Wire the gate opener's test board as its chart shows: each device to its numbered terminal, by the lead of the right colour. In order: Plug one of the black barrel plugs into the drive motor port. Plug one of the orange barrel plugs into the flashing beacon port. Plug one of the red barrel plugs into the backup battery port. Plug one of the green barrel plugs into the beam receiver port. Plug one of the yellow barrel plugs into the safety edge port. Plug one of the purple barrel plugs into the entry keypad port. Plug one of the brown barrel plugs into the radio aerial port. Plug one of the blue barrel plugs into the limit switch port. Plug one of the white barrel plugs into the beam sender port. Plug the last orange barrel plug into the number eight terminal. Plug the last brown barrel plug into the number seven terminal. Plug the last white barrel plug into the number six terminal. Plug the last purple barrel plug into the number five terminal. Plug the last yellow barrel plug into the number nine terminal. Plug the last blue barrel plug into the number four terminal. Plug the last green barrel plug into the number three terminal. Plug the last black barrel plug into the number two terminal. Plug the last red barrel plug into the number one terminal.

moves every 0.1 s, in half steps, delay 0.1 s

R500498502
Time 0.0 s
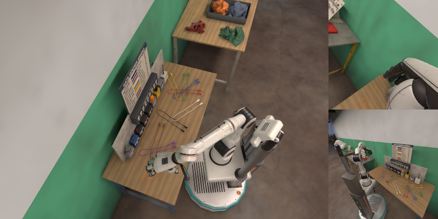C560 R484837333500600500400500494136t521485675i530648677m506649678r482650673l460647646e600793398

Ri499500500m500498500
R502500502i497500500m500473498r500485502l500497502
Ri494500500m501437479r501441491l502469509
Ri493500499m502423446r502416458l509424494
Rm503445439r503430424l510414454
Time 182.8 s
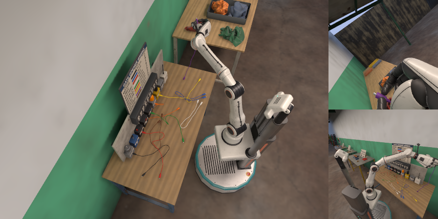C560 R548799615459528587591501542000t525551655i526579656m509564589r485561579l468560572e599815460

R548496544498510498500
R541496541502510500500
R528498532t501505498i501494497
R517498518502504502500i501495497
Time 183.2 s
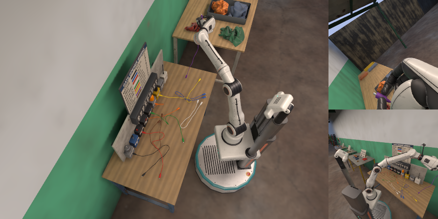C560 R558799625465529589593501536000t525551655i526579656m509564589r485561579l468560572e598818468

R509496506t501506497i501494496
Rt501505498i501495497
Rt501504498
R501498496
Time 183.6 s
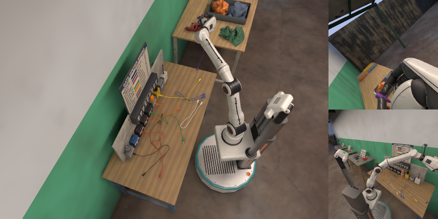C560 R559799627466528590594502535000t526551655i526579656m509564589r485561579l468560572e597819470

hold
hold
hold
hold
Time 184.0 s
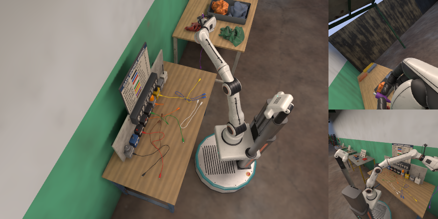C560 R559799627466528590594502535000t526550655i526579656m509564589r485561579l468560572e597819470

hold
hold
hold
hold
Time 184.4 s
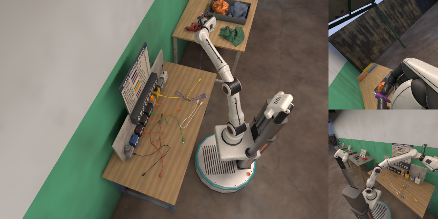C560 R559799627466528590594502535000t526550655i526579656m509564589r485561579l468560572e597819470

hold
hold
hold
hold
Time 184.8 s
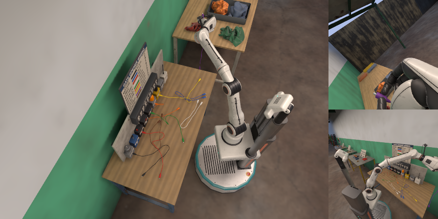C560 R559799627466528590594502535000t526550655i526579656m509564589r485561579l468560572e597819470

hold
hold
hold
hold
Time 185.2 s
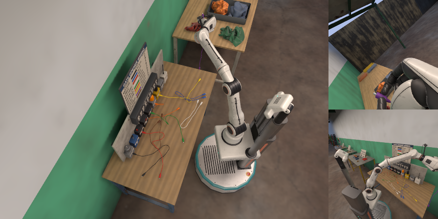C560 R559799627466528590594502535000t526550655i526579656m509564589r485561579l468560572e597819470

hold
hold
hold
hold
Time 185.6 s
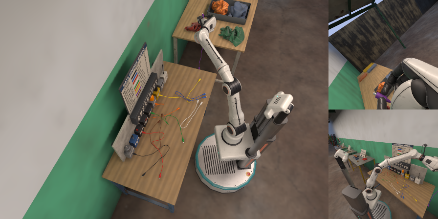C560 R559799627466528590594502535000t526550655i526579656m509564589r485561579l468560572e597819470

hold
hold
hold
hold
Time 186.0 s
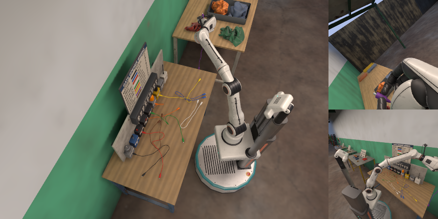C560 R559799627466528590594502535000t526550655i526579656m509564589r485561579l468560572e597819470

hold
hold
hold
hold
